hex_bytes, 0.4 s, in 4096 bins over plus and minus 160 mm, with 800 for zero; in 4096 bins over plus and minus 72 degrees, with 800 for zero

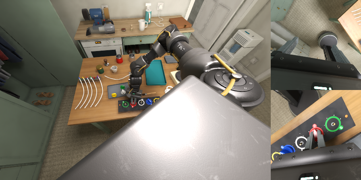R -15 696 331, -8 94 -33, -97 0 22, 11. L -598 333 -35, 0 100 0, 78 0 62, 110. Base. Head -38 57. Camera 745, 0 84 54, 100 0 0

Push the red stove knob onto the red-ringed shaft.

7FD7FF7F7800800800BA4800800800800800800000800800800800800
